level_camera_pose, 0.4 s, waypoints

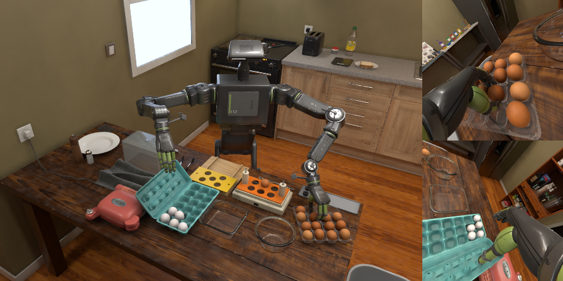R -178 854 1224, 1 100 0, 29 0 -96, 96, tips 15 -12 123, 21 106 124, 4 106 125, -13 107 122, -28 104 102. L 485 1094 1144, -6 98 -21, -40 17 90, 35, tips 15 -22 124, 24 -72 125, 6 -72 125, -9 -40 61, -21 -39 55. Base. Camera 1910, 0 52 86, 100 -1 0
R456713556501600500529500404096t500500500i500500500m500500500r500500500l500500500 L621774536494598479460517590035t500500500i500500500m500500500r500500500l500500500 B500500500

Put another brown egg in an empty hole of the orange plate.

L621770536494597479460517590021t502483496i499509498m500508497r500499496l500499497
